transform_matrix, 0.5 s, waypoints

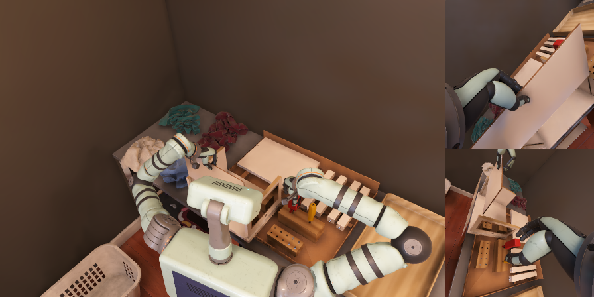R 348 -106 421, 0 0 -100, 75 66 0, 40, tips 13 13 104, 18 66 106, 3 66 106. L 407 232 381, 3 -8 -100, -93 37 -5, 0, tips 15 -32 104, 18 -43 105, 5 -41 103. Base. Camera -373 -312 1373, 62 38 -69, 45 -89 -9
right matrix: -0.657 0.754 -0.002 0.348 0.754 0.657 0.000 -0.106 0.002 -0.001 -1.000 0.421; gripper: 0.040; thumb: 0.013 0.013 0.104; index: 0.018 0.066 0.106; middle: 0.003 0.066 0.106
left matrix: -0.376 -0.926 0.025 0.407 -0.925 0.373 -0.075 0.232 0.060 -0.051 -0.997 0.381; gripper: 0.000; thumb: 0.015 -0.032 0.104; index: 0.018 -0.043 0.105; middle: 0.005 -0.041 0.103
base: 0.000 0.000 0.000

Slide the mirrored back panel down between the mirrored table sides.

right matrix: -0.657 0.754 -0.002 0.348 0.754 0.657 0.001 -0.106 0.002 -0.001 -1.000 0.421; gripper: 0.041; thumb: 0.013 0.012 0.104; index: 0.018 0.066 0.105; middle: 0.003 0.066 0.105
left matrix: -0.376 -0.926 0.031 0.408 -0.924 0.373 -0.080 0.232 0.063 -0.059 -0.996 0.379; thumb: 0.017 -0.056 0.092; index: 0.016 -0.026 0.097; middle: 0.004 -0.032 0.096
